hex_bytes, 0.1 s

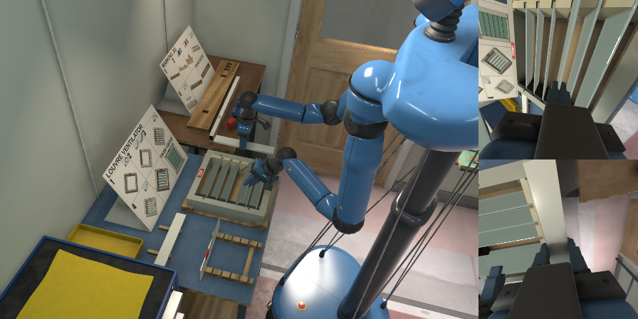R 94 1160 1275, -1 100 0, 24 0 97, 38. L 111 1197 1083, -55 82 15, 80 57 -20, 3. Base. Camera 1292, 4 70 71, 100 -6 0

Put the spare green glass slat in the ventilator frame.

800800800800800800FF980180C884800800800FF1800800800
